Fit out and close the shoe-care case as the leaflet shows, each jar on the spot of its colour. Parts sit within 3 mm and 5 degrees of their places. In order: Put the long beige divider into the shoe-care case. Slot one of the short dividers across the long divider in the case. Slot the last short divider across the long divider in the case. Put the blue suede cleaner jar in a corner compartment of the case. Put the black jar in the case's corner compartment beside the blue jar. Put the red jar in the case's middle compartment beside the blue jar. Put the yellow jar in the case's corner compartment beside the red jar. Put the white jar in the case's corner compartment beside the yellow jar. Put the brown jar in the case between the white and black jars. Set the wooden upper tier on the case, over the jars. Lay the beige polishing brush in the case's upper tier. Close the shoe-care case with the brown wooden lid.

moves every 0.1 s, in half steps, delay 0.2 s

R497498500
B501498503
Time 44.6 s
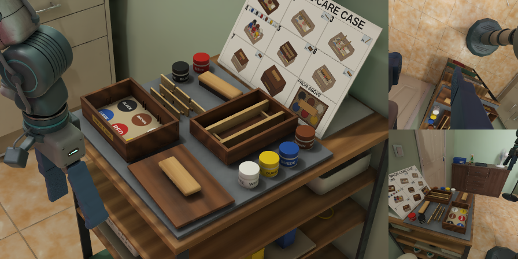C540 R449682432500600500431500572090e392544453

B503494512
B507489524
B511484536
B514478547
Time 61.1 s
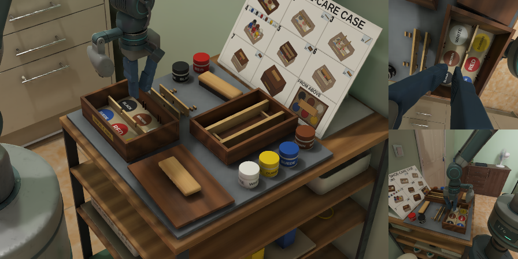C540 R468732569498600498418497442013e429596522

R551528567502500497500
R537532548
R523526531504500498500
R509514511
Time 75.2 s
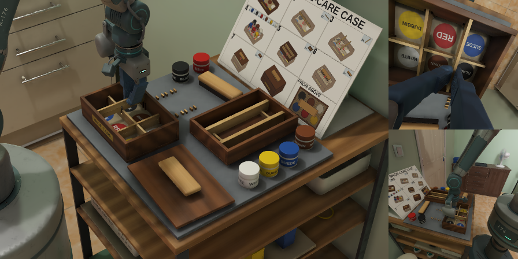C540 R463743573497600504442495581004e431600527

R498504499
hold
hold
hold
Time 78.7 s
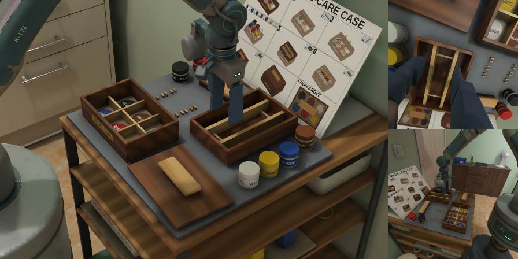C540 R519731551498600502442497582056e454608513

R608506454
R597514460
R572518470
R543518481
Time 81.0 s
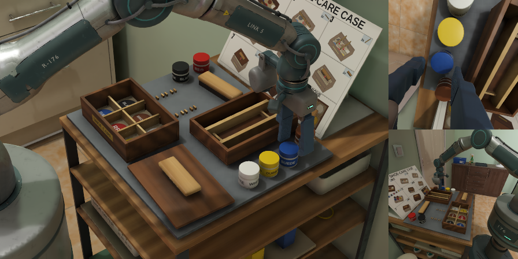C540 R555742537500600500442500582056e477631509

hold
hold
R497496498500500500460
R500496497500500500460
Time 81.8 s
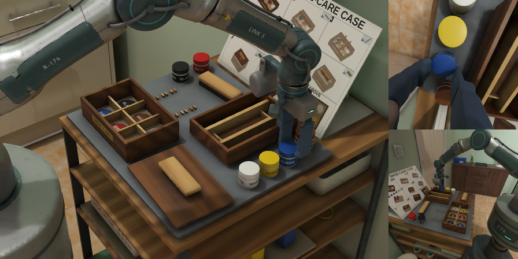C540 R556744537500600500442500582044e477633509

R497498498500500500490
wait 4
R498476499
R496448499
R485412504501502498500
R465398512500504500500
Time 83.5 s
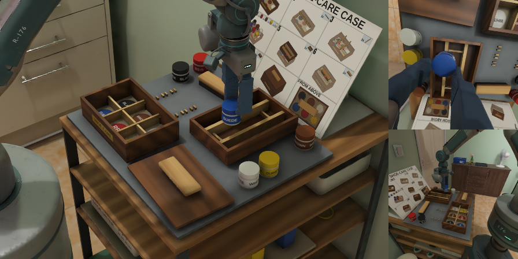C540 R521723550501600500457501590044e453606511

R376496544502518501500
R376496545500516500500
R377496545499516502500
R378498544501516502500
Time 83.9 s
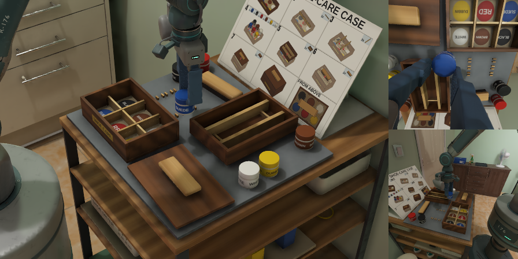C540 R495723559501600500469500595044e439598514

R378498544501518502500
R378498545501518502500
R385504544502516502500
R396512537502514502500
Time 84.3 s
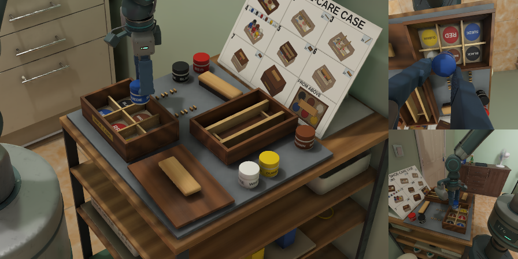C540 R469723569501600500482500598044e426593516

R423516528500510502500
R452516517500506502500
R479510508
hold
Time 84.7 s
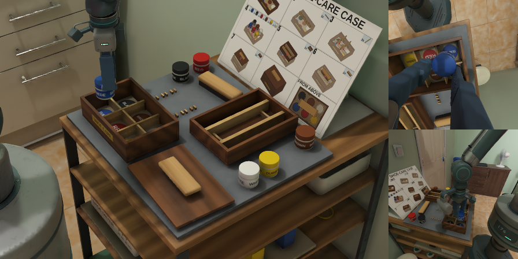C540 R449726576500600500491501600044e417592520

hold
hold
hold
R498514498500500498500
R498532498
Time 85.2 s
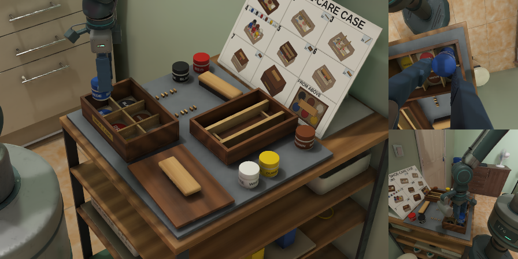C540 R448727576500600500491500600044e417592521

R498552500
R498560498
R496550498
R498528498
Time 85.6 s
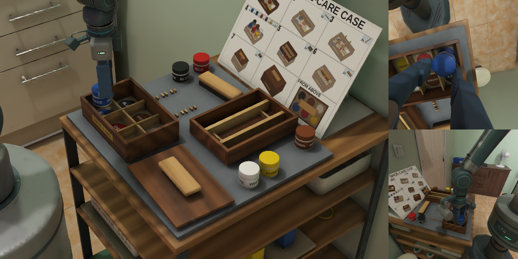C540 R448734577500600500491500600044e419595525

R498512498
R498504498500500500510
R498500498500500500505
hold
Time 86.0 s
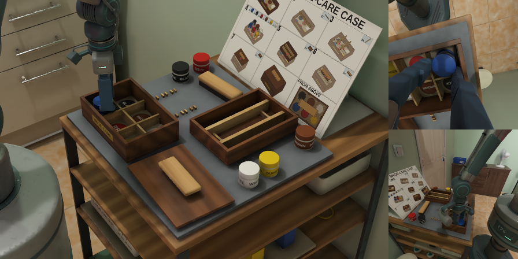C540 R448742576500600500491500600044e422598530

hold
hold
hold
R498474500
R498452500
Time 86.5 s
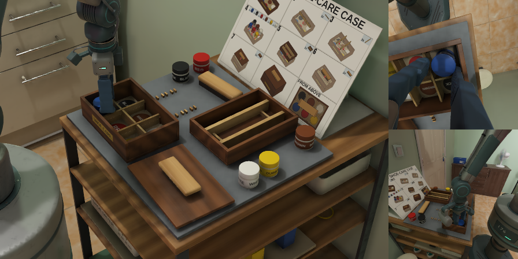C540 R448743576500600500491500600049e422599531

R498440500
R500446500500498500507
R507466509500492500500
R520488520500484500500
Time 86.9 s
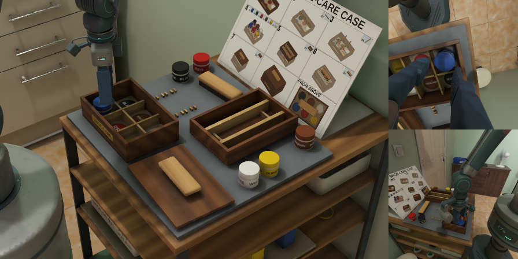C540 R448735577500600500491500600049e419595526

R542498539500466500500
R561498555500452500500
R573498568500442500500
R578498575500436500500
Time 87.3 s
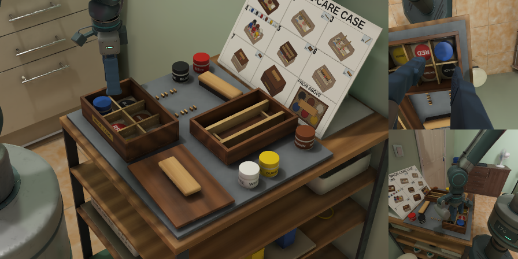C540 R451731580500600500482500598056e420596526

R582498576501434498500
R581498574501434498500
R576506572501438498500
R568514565501444499500
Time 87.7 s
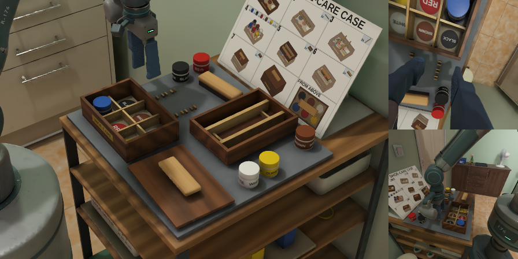C540 R470731597500600500437500578056e430605536

R548518546502458499500
R528516527502474499500
R513508511
hold
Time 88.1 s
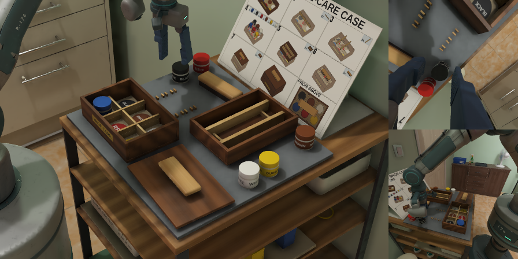C540 R484734611500600500411500546056e438618545

R497498499
R496498497
hold
hold
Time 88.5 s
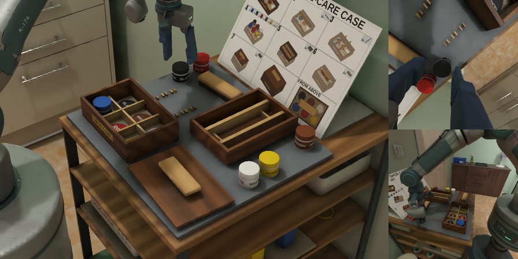C540 R486735613500600500409500542056e440620546

R497512499
R496526500500498500500
R496530500
R497524499
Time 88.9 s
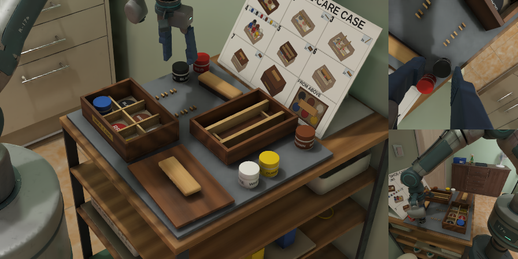C540 R486736612500600500409500542056e440620546

R498522496
R500518496
R503512497
R503504497
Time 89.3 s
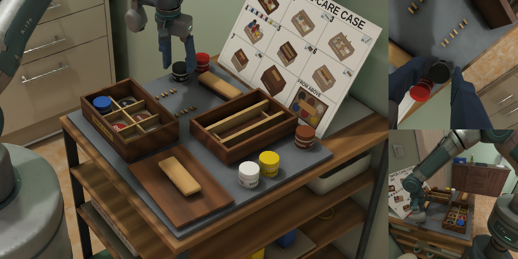C540 R486742613500600500409500541056e441623548

R501500497
hold
R497498499500500500460
R497496499500500500460
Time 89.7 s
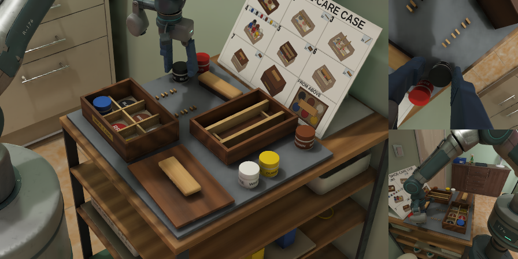C540 R486745612500600500409500541056e442624549

R497496499500500500460
R498496496499500498460
R498496496499500498490
R497496499502500499490
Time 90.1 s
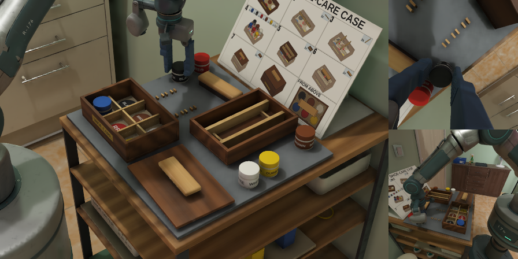C540 R486745612500600500409500541044e442625549

R497496499502500499490
hold
hold
hold
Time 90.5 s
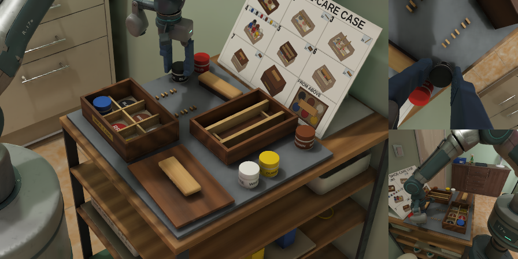C540 R486745612500600500409500542044e442624549

hold
R499474498
R497448497
R485414487
R472400473
R448418449
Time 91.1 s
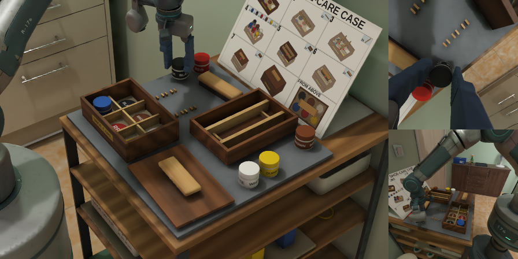C540 R486740612501600500409500542044e440622547

R426452430
R411480416
R406494409499502503500
R408504410
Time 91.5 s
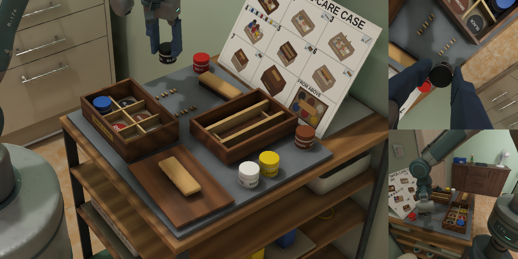C540 R479725605501600501409501541044e431606536

R416512420
R437516441498500501500
R461514463
R482508484
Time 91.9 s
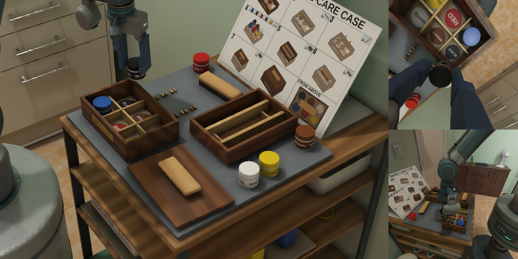C540 R458725585500600501409500542044e421595525

hold
hold
hold
R498512496
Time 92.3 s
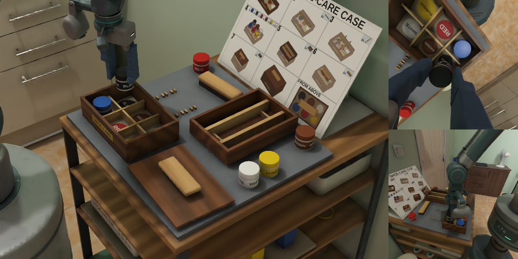C540 R453728580500600500409500542044e419594523

R498530496
R499552498
R497562499
R497552499
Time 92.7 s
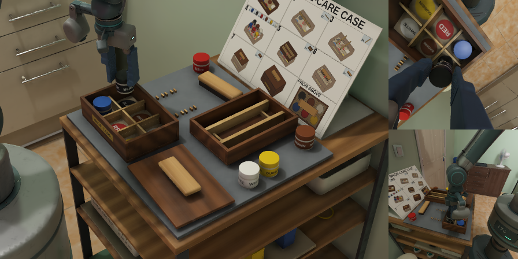C540 R453731580500600500409500542044e420595525

R498530496
R498512496
R499504498502500499510
R498500501500500500505
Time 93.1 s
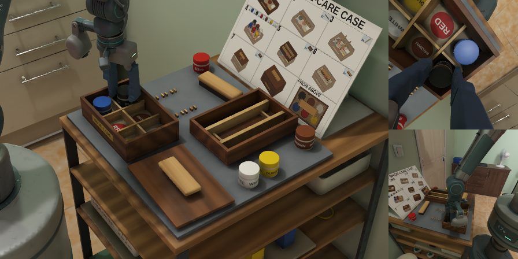C540 R453742580500600500409500542044e424600532

R497498499
hold
hold
hold
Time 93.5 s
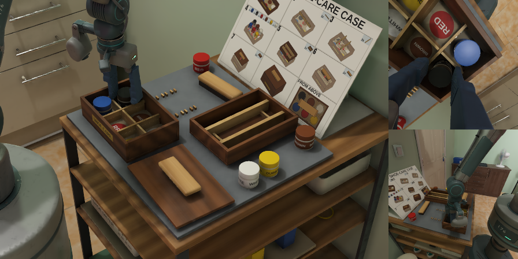C540 R453743580500600500409500542049e425601532

R497474499
R497452499
R497438499
R500444500500500500507
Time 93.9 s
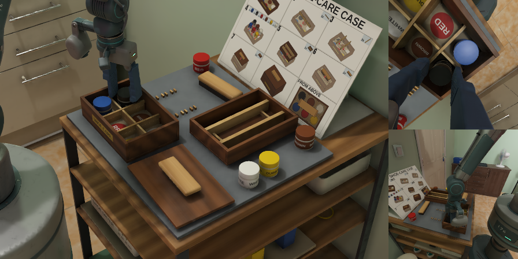C540 R453740580500600500409500542049e424600531

R509464509
R520486519
R543498540
R563500559
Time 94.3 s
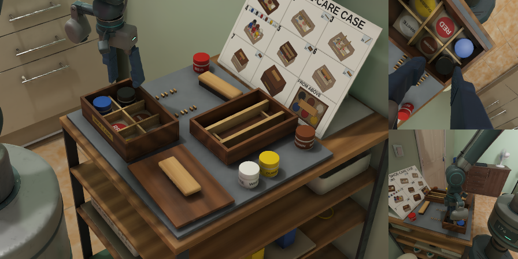C540 R454730581500600500409500542056e421595526

R578498572
R583498578
R584498580
R585498582
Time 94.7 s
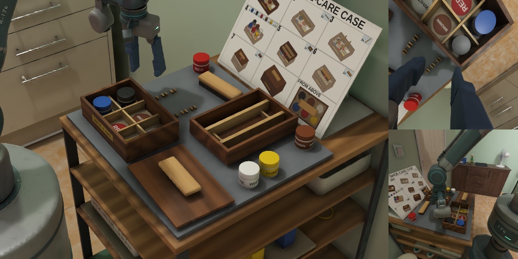C540 R466731593499600500409500542056e428602533

R586496581
R586498579
R579506574
R571516566
